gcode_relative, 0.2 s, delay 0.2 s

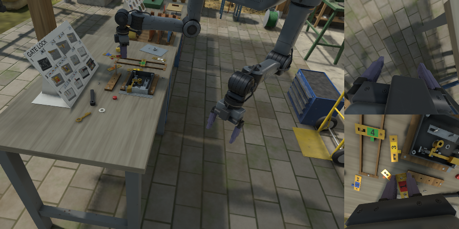R 300 -503 119, 0 0 -100, 47 89 0, 28. L 440 253 143, 17 0 -98, 0 -100 0, 94. Base. Camera 1089 511 761, -61 -47 -64, -67 74 10

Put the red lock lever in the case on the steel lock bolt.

T1 G91 G1 X-6.4 Y40.4 Z0.4 A0.3 B-0.2 C15.1 S0.0
